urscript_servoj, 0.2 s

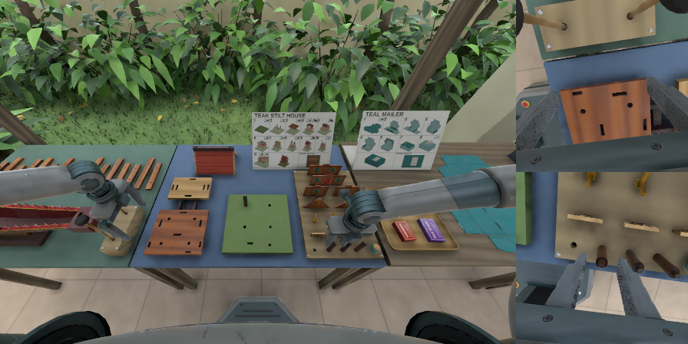R joints 81 55 -125 133 -125 65 -93, 372 -281 865, 0 0 -100, 0 -100 0, 44. L joints 89 74 -121 115 75 -62 135, 445 461 900, 0 0 -100, 100 0 0, 128. Torso joints 830. Base. Head 0 50. Camera 131 1 1551, 64 0 -77, 0 -100 0
servoj([1.4100, 0.9684, -2.1730, 2.3228, -2.1888, 1.1270, -1.6184]) # right
rq_move(166) # right
servoj([1.5573, 1.2994, -2.1128, 2.0157, 1.3005, -1.0739, 2.3582]) # left
rq_move(0) # left
set_torso([0.830])
set_base([0.000, 0.000, 0.0000])
set_head([-0.0004, 0.8720])

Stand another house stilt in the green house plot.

servoj([1.3499, 0.9466, -2.1772, 2.2721, -2.2411, 1.0957, -1.6127]) # right
set_base([0.000, 0.000, 0.0003])
